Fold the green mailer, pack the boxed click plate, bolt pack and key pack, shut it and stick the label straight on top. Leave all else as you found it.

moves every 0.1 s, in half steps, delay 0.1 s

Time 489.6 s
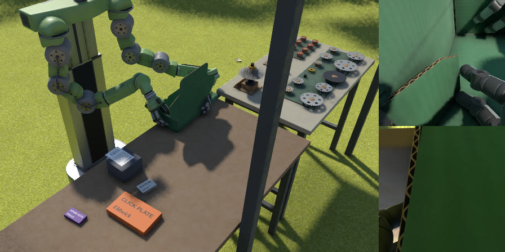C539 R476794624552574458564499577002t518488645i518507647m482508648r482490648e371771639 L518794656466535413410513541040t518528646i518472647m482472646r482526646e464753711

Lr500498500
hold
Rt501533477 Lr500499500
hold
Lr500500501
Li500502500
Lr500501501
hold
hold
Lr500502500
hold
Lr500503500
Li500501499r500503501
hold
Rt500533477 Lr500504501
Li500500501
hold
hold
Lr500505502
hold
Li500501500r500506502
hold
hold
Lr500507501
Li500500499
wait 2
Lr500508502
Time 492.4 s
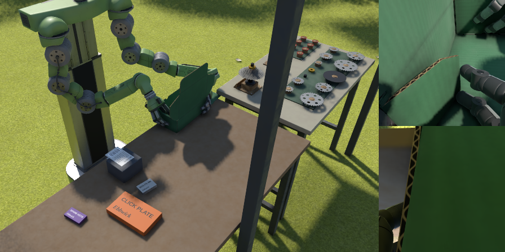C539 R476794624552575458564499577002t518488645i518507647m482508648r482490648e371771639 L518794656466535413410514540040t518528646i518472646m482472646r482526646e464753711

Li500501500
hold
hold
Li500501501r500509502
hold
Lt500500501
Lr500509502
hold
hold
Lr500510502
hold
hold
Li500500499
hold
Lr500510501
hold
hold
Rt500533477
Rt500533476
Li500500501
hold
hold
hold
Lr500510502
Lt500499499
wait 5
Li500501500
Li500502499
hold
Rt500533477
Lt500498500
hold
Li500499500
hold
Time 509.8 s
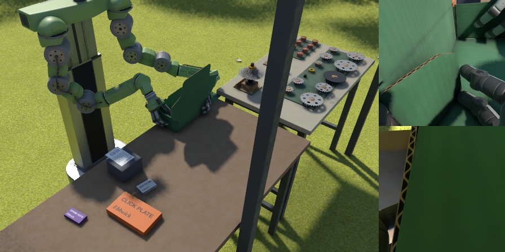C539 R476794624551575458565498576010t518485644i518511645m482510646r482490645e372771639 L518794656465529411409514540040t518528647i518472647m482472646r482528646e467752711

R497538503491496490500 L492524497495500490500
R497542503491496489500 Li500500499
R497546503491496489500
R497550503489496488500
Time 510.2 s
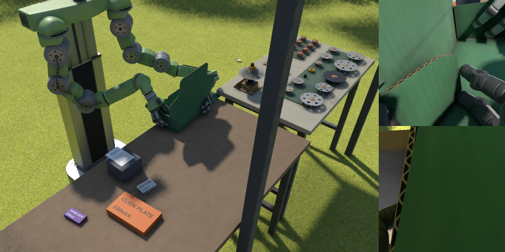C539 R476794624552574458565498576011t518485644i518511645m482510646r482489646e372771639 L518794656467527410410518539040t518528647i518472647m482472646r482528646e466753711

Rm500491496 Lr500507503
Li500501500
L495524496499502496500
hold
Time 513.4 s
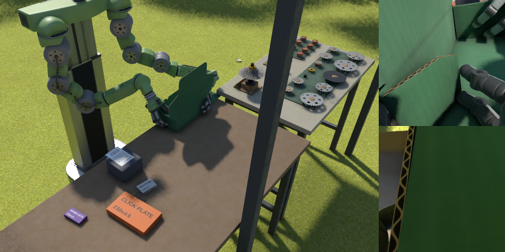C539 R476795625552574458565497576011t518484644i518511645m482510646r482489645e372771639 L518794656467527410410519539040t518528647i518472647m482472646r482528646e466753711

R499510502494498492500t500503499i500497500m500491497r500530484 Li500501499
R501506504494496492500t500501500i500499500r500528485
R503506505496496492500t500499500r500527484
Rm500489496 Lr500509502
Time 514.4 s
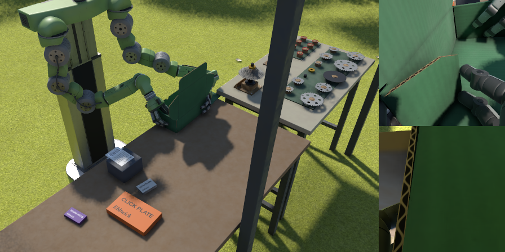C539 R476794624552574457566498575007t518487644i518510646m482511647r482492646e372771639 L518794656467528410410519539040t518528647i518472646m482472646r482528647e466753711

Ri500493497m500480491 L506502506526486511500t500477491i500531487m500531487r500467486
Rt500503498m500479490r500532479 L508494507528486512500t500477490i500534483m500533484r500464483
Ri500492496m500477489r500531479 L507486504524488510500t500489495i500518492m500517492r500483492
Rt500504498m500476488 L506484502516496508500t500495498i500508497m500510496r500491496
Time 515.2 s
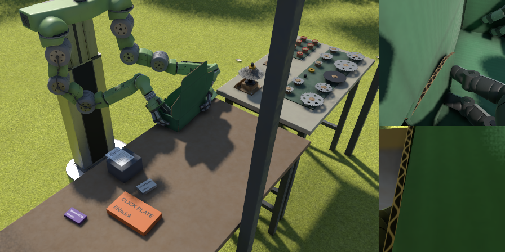C539 R477794625554573457565497576006t518488644i518509646m482512648r482492646e371772639 L520793656468546417407499535009t518515643i518491642m482488643r482510642e464750710

Ri500489495r500532477 L503496505t500493497i500507497m500512494r500491496
Rt500505498m500471484 L504498512498498499500t500496499i500504499m500507497r500495498
Ri500488495m500470483 L508496520498496499500t500499500i500501500m500502500r500499500
Rt501505498m500469483r500532477 L513496525498496499500t500500499i500499500m500499500r500500499
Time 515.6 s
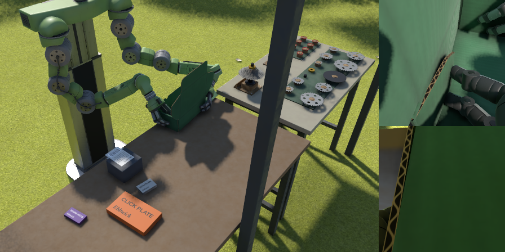C539 R477794625554573457565496576005t518488644i518509646m482512647r482493646e371772639 L520793657465545418408499538009t518516643i518491642m482489643r482511642e466749710

Ri500487495m500468482 L512496527498496499500t500500499i500499500m500498500r500501500
Ri500487494m500467481 L511498529t500499499i500500499m500500499r500500499
Ri500487494m500466480 L515494537503496499500t500500501i500500499m500500499r500501500
R491508495t500506497i500486494m500466479r500533477 L525492544507496498500t500503501i500497500m500497500r500504501
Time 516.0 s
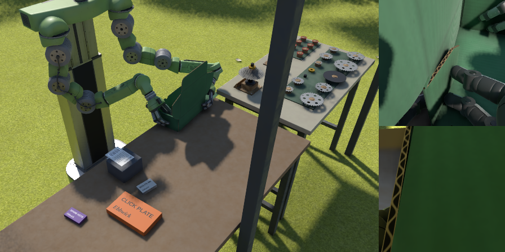C539 R477794625554573457565497576005t518488644i518509646m482512647r482493646e371772639 L523793662467544416407499536012t518517643i518489642m482486643r482511642e468748712

R486508491498502499500m500465479 L531492553512496496500t500513502i500484502m500485502r500514503
R481508487m500464478 L534490556515496494500t500510502i500487503m500490502r500509503
R472508482498504499500i500486493m500464477 L533492558516496495500t500512502i500485503m500487502r500513503
R463508477498504499500t500507497m500463477r500534476 L523488552512498489500t500508501i500489502m500490501r500512502
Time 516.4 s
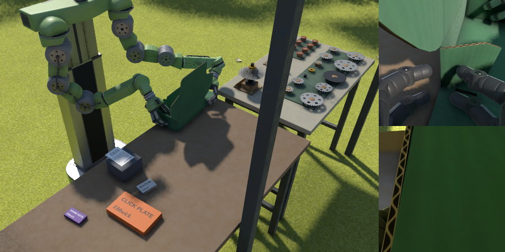C539 R475794623553573457566497575005t518487644i518508646m482511647r482492646e368772638 L530791674471552419406499533035t518527645i518477644m482476645r482521644e473743717

R460508474499506497500i500485493m500462476 L490474535503506472500m500492502r500511502
R463506473497506497500t500513495i500479491m500458473r500539473 L452464518494514456500i500495501m500495501r500507501
R471506480t500509497i500484493m500463477r500534476 L430456508489518446500i500497501e400540496
R481508487t500515495i500478490m500459474r500539473 L425452504486520442500r500502500e400540496
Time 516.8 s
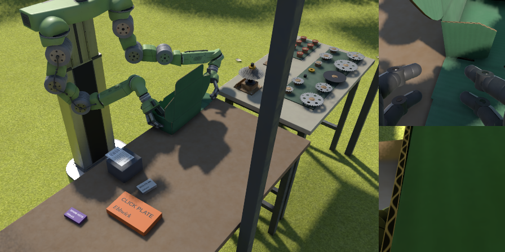C539 R469794619551573455568497573004t518487644i518508646m482511647r482492646e364773637 L529787681478557421408515536050t518534646i518468646m482467646r482532646e466745718

R489508494t500510495i500483491m500463476r500535475 L427454503483522444500
Rt500517493i500476489m500458473r500540473 L436458497485524444500
Rt500512494i500480490m500463475r500535475 L456466473495530446500
Rt500519493i500474488m500457473r500540473 L477470450503534446500
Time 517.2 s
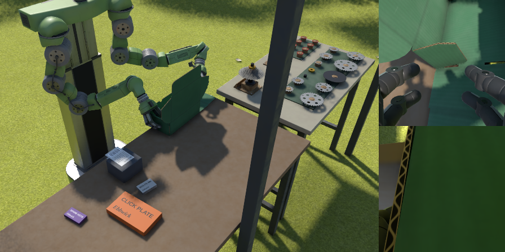C539 R467794618551573454569497573004t518488644i518508646m482510647r482492646e362773637 L515778682491556418428553544052t518534646i518466647m482466646r482534646e446752717

Rt500515493i500478489m500462475r500536475 L486474436507534448500
R495502496501500503500t500521491i500472486m500457473r500541472 L486476436507534448500
R494482498508498509500t500517492i500476487m500462475r500536475 L488474437507534448500
R494456500513496517500t500524489i500469484m500456472r500542472 L487474439507532448500
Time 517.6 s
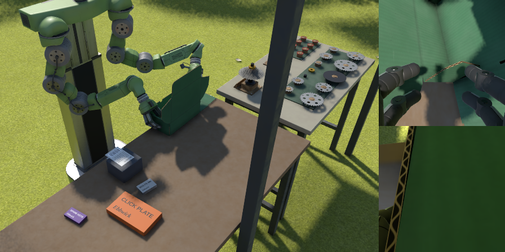C539 R467794618550574455569498573003t518488645i518508647m482510648r482491646e364772637 L511772669495564423470573562052t518534646i518466647m482466646r482534646e441756712

R493430502518494523500t500519490i500473484m500461474r500537474 L486472440508532446500
R491420501521492526500t500525487i500465480m500456470r500542471 L478476440509534448500
R487418494519494525500t500520488i500469481m500460472r500537473 L463480435513538454500
R481426475504498518500t500527486i500461477m500454469r500542471 L443486430519540462500
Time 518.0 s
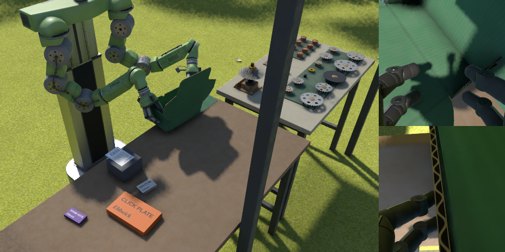C539 R465781618538587468566499576003t518490645i518509648m482511648r482492646e375764636 L508768656502569428513571569052t518534646i518466647m482466646r482534646e438759708

R465444435479504499500t500522487i500465477m500459471r500537473 L426488424526544467500
R450464403459508484500t500527485i500458473m500454469r500542471 L416490423529546470500
R441474387453510478500t500522486i500462474m500459471r500537474e459528497 L412490422530548472500e491492463
R442478383462508481500t500529484i500457471m500453468r500542471 L419492428528544474500
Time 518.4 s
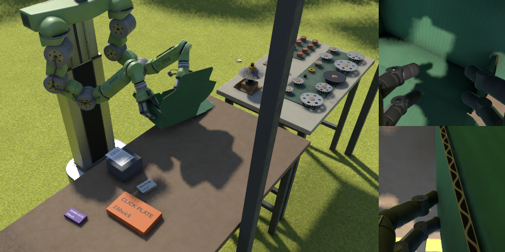C539 R459772607538582457567508574002t518491645i518510649m482511649r482493646e373765635 L496766643500580440546553571052t518534646i518466647m482466646r482534646e435758703

R444488378491502495500t500524486i500461473m500458471r500537474 L442494447519532481500e489482475
R446494374516496508500t500529483i500456469m500453468r500542471e503494467 L466496469510518489500e489480488
R448498373531494515500t500524485i500461471m500458471r500537474 L485500489
R448502373533494515500t500529483i500456468m500453468r500542472 L494504498502502501500
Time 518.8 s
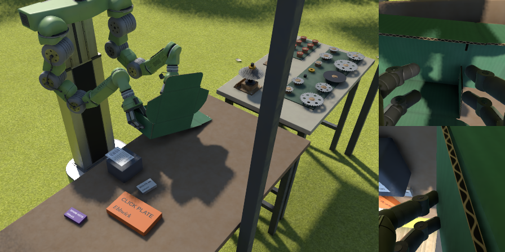C539 R448768582540577450569511572002t518492645i518510649m482511649r482493646e365767631 L483765632500588453569535564052t518534646i518466647m482466646r482534646e433755698

R449496375533494515500t500524484i500460470m500457470r500537474
R452498391529494514500t500519486i500465473m500462473r500532476
R471496437516496508500t500512489i500470477m500467476r500527479
R490496480t500506492i500476481m500472479r500521483
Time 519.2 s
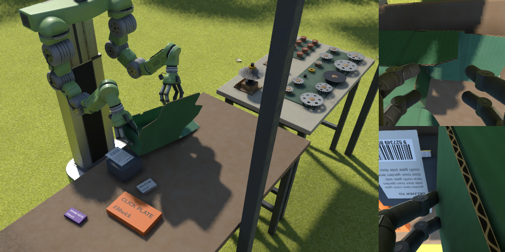C539 R438770557533590471564501576002t518492644i518510648m482512649r482493646e372760617 L483766631499588453569534564052t518534646i518466647m482466646r482534646e433755698

R499498504t500504494i500479484m500475482r500519485
Rt500503496i500481486m500476484r500518487
Rt500502498i500484488m500478485r500517489
Rt500501500i500486490m500479487r500517492
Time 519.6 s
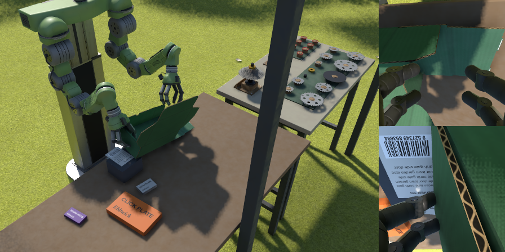C539 R437769554532591473564500577004t518488640i518507643m482510645r482491642e373758615 L483765632499588453569534564052t518534646i518466647m482466646r482534646e433755698

R499498502t500499501i500488492m500480488r500516493 L497498501
R499496504t500497502i500489493m500481489r500514494 L497496503
Rt500497503i500491495m500482490r500513496
Rt500496503i500493496m500484491r500512497
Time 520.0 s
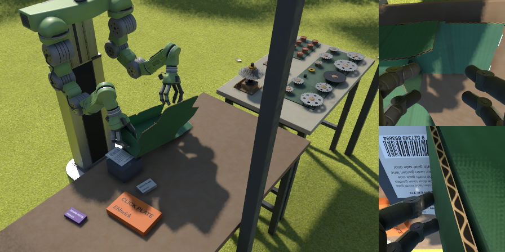C539 R437769554532591473564500577006t518485641i518507642m482510644r482491642e373758615 L483765632499588453569534564052t518534646i518466647m482466646r482534646e433755698

Rt500496502i500496497m500485491r500511497
Rt500496501i500498498m500486492r500510498
Rt500497501i500499500m500487493r500509499
Ri500501501m500488494r500507500 B500501500
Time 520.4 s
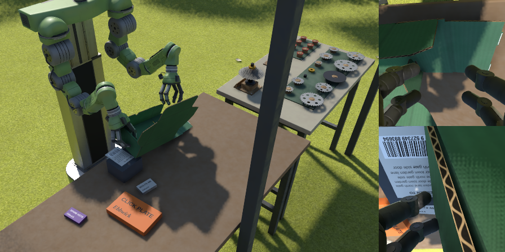C539 R437769555532591473564500577011t518480644i518508642m482511644r482490643e373758615 L483765632499588453569534564052t518534646i518466647m482466646r482534646e433755698

Ri500502501m500489494r500506500 B499503500
Rt500499500i500504502m500490495r500504500 B499505500
Ri500506503m500491496r500503500 B499507500
Ri500507503m500492496r500503500 B499508500
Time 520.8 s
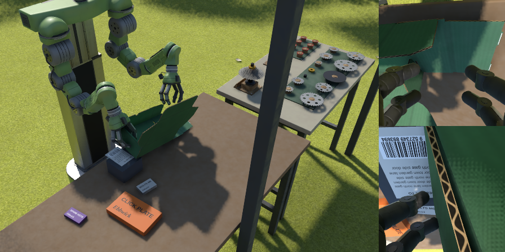C539 R437769556532591473564500577017t518478645i518511644m482511644r482489645e374758616 L483765633499588453569534564052t518534646i518466647m482466646r482534646e434755700

Ri500506502m500493497r500502500 B498509500
Rm500494498r500501500 B497509500
Rm500496499r500501500 B497510500
Rm500497499r500500499 B498510500
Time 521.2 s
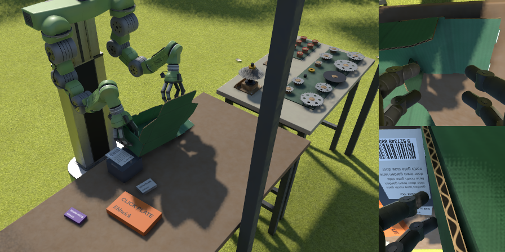C539 R439769559532591473564500577023t518478645i518517646m482510644r482487646e375758619 L485765636499588453569534564052t518534646i518466647m482466646r482534646e435755702

Rm500498499r500500499 B498511501
Rm500499500r500499499 B498510501
R499500502m500501501 B498510500
Rm500502501r500499500 B498509500
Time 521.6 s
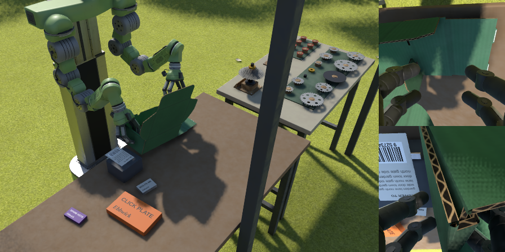C539 R441769563532591473564500577024t518478645i518517646m482510644r482485646e377758623 L487765640499588453569534564052t518534646i518466647m482466646r482534646e437755706

Rm500503501 B498509500
Rt500497501i500506501m500511502r500492501 B498507500
Rt500493501i500512501m500518502r500486501 B499506500
Rt500491502i500513501m500518501r500485501 B499504500
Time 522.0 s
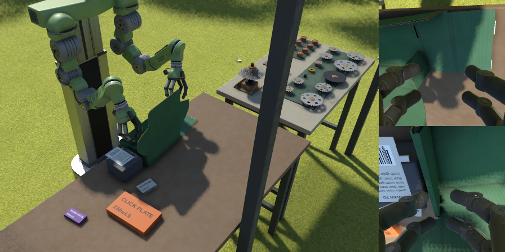C539 R443769566532591473564500577025t518477645i518518646m482514646r482483646e379758626 L489765643499588453569534564052t518534646i518466647m482466646r482534646e439755710

Rt501492501i500511500m500513500r500488500
Rm500507499 B500502500
Rt500497500i500504500m500504500r500496500 B499507500
Ri500502500m500502500r500498500 B496517500
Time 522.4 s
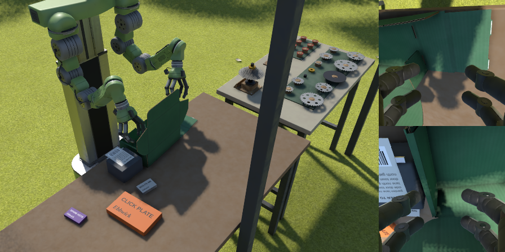C539 R444769567532591473564500577048t519468647i518532647m482532647r482468647e379758627 L489765644499588453569534564052t518534646i518466647m482466646r482534646e439755711

R501496504500500500500t500499500 B493529500
B491541501
R504494512 B489551501
Rr500499500 B487559501
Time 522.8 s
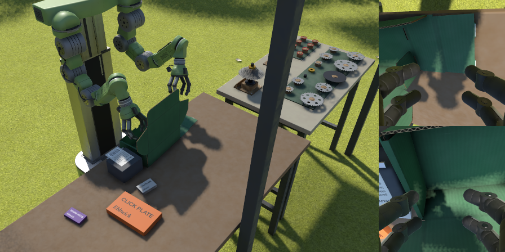C539 R448769576532591474564499577051t518466647i518534647m482534647r482466647e384758637 L494765653500589454569534564052t518534646i518466647m482466646r482534646e444755720

Rm500501500 B486564501
B486566501
B486566501
B486565501
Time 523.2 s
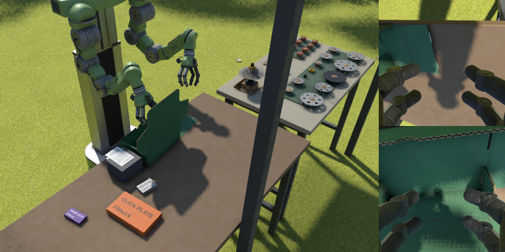C539 R461769600532591474564500577052t519466647i518534647m482534647r482466647e397758660 L507765677500588453569534564052t518534646i518466647m482466646r482534646e456755744

B487561501
B488556501
B490547501
B492538500
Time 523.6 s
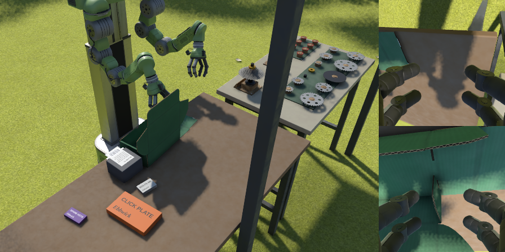C539 R475769626532591473563500577052t519466647i518534647m482534647r482466647e412758687 L521765704499588453569535564052t518534646i518466647m482466646r482534646e471755771

B494526500
B497515500
hold
hold
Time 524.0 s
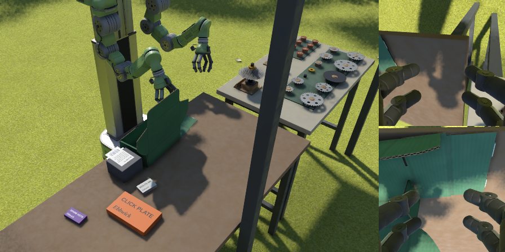C539 R480769635532591473563500577052t519466647i518534647m482534647r482466647e415758694 L525765712499588453569535564052t518534646i518466647m482466646r482534646e475755778

hold
hold
hold
hold
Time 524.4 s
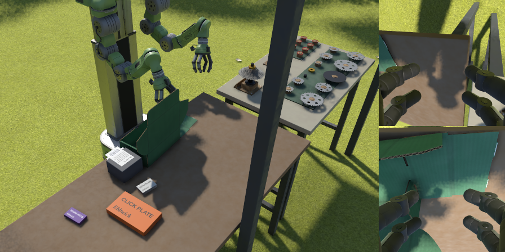C539 R480769634532591474563500577052t519466647i518534647m482534647r482466647e415758694 L525765711500588453569534564052t518534646i518466647m482466646r482534646e474755778

hold
hold
hold
R467496468513520500500t500501500i500499500m500499500r500501500
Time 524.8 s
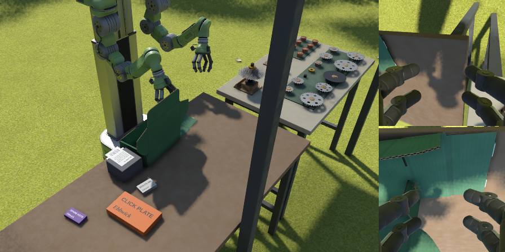C539 R480769635532591474563500577052t519466647i518534647m482534647r482466647e415758694 L525765712500588453569534564052t518534646i518466647m482466646r482534646e474755778

R437492436523542499500t500502500i500498500m500497500r500503500
R419490420529552501500t500505499i500492498m500493498r500508498
R418492417531552502500t500502500i500497500m500498500r500502500
R420492418531552502500t500504499i500494499m500494499r500506499
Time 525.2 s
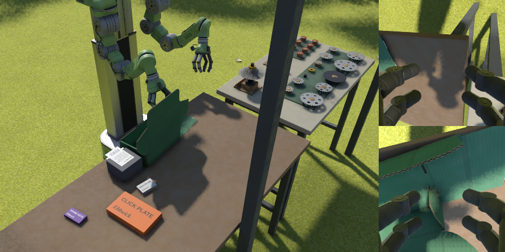C539 R470768624527594479579491560047t519468646i518531647m482532647r482469647e414752688 L525765712500588453569534564052t518534646i518466647m482466646r482534646e474755778

R421492421529552501500t500501501i500500501m500499501r500500501
R419502420529552501500t500504499i500495499m500495499r500506499
R419512420529552501500t500501500i500501500m500500501r500500501
R419516420529552501500t500501500
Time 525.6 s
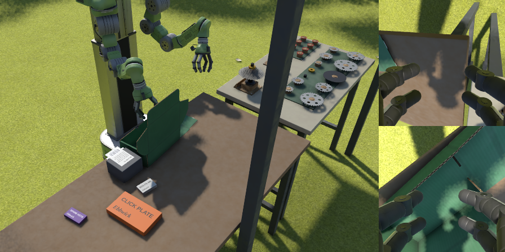C539 R453768607521598493595482524040t519471646i518527647m482528646r482472646e412740675 L525765712500588453569534564052t518534646i518466647m482466646r482534646e474755778

R419516420529552501500t500501501i500500501m500500501r500500501
R419518420529552501500t500503500i500494499m500494499r500506499
R424516424527548503500t500501500i500499500m500499499r500501499
R451510452514532503500
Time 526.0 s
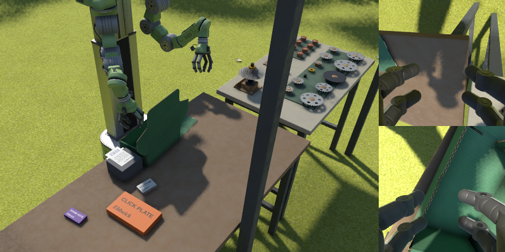C539 R437771591520598508597482484037t519474647i518526647m482527647r482474647e407729659 L525765712500588453569534564052t518534646i518466647m482466646r482534646e474755778

R482502483504512501500m500502500r500498500
hold
hold
R501500504
